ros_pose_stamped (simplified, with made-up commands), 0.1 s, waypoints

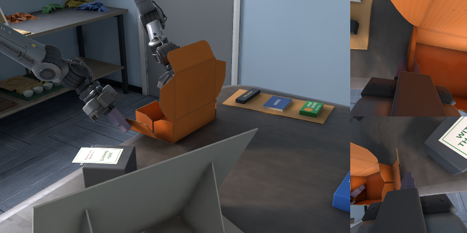R 487 -221 83, 65 25 -72, -2 -94 -34, 0. L 504 116 30, 62 -2 -78, -2 -100 2, 13. Base. Camera 1283 -1003 631, -56 71 -42, 79 61 -3
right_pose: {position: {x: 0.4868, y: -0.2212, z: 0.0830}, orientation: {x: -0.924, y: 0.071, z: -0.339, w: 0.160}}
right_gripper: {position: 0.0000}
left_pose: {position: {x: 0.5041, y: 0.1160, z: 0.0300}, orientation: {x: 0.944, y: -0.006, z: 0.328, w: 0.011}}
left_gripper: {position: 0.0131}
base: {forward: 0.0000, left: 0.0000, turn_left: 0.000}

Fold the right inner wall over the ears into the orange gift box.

right_pose: {position: {x: 0.4901, y: -0.2029, z: 0.0937}, orientation: {x: -0.927, y: 0.066, z: -0.339, w: 0.143}}
right_gripper: {position: 0.0180}
left_pose: {position: {x: 0.5053, y: 0.1154, z: 0.0220}, orientation: {x: 0.940, y: -0.008, z: 0.342, w: 0.006}}
left_gripper: {position: 0.0074}
base: {forward: -0.0001, left: -0.0003, turn_left: 0.000}
